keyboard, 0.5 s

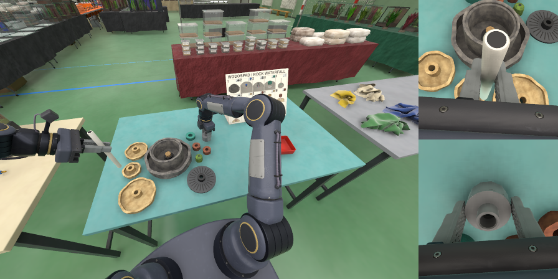R -16 580 571, 0 100 0, 49 0 -87, 54. L -365 382 318, 62 64 45, 59 0 -81, 15. Base. Head -21 47. Camera 607, 0 73 68, 100 0 0

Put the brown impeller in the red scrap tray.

R> r25 w1 e1 z16 L> x13
